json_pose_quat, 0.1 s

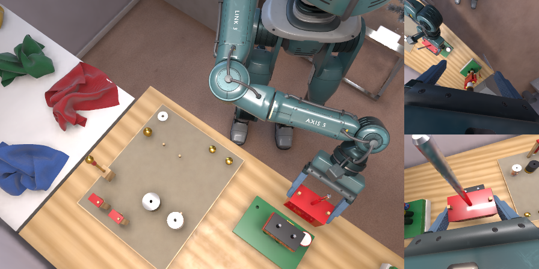R 560 -31 1008, 61 -36 -71, -51 -86 0, 90. L 513 205 1315, 0 0 -100, 0 100 0, 110. Base. Camera 685 -266 1767, -34 -4 -94, -10 99 0
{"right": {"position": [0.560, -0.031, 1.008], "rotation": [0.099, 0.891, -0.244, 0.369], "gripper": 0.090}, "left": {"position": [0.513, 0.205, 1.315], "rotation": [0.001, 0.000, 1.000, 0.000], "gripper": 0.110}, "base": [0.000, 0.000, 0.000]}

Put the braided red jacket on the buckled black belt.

{"right": {"position": [0.580, -0.044, 1.009], "rotation": [0.099, 0.891, -0.245, 0.369], "gripper": 0.079}}
